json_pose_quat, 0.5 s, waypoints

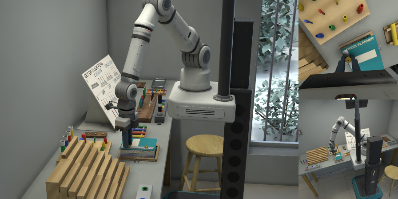R 298 436 846, 0 0 -100, -29 -96 0, 19. Base. Camera -53 1874 1531, 17 -93 -32, -98 -18 0
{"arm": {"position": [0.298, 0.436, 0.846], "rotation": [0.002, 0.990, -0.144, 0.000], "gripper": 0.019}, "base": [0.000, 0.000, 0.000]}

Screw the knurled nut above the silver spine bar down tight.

{"arm": {"position": [0.298, 0.437, 0.846], "rotation": [0.001, 0.778, -0.629, -0.002], "gripper": 0.000}}
